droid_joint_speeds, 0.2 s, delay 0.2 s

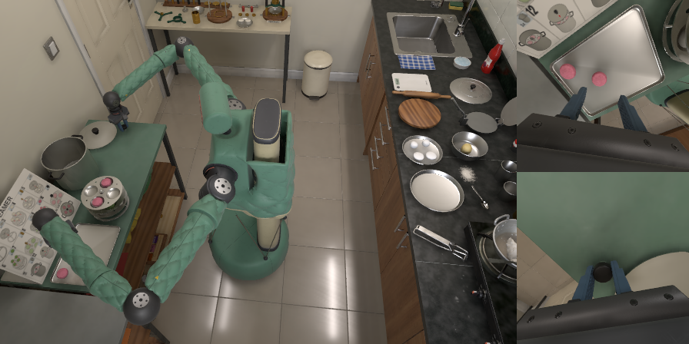R joints 109 55 -112 111 -83 79 -102, 730 -298 804, 1 0 -100, 43 90 1, 30. L joints 120 74 -109 111 101 -96 -9, 662 493 928, 0 -1 -100, -70 -71 1, 58. Torso joints 453. Base. Camera -199 1069 2274, 7 -60 -80, -100 -9 -2

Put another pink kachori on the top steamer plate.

[0.00, 0.00, 0.00, 0.00, 0.00, 0.00, 0.00, 1.00, 0.01, 0.02, -0.28, 0.05, -0.10, 0.25, 0.00, 0.48, -0.003, 0.000, 0.000, 0.00]
